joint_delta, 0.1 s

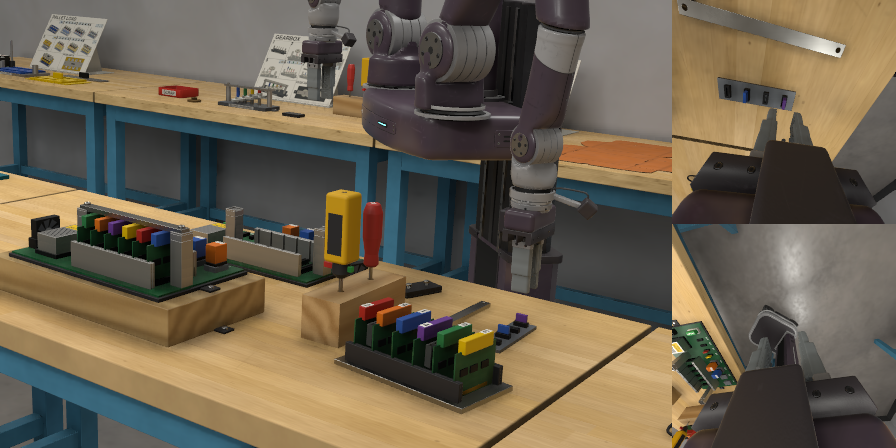R joints 72 -1 38 108 0 35 -23, 155 -476 1129, 0 0 -100, -75 -66 0, 40. L joints 110 23 54 114 0 -11 -156, -13 386 940, 0 1 -100, -72 -70 0, 22. Torso joints 865. Base. Camera 624 1849 1415, -21 -95 -24, -98 21 4

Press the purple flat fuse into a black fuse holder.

L499537514468500481501500 B500500500
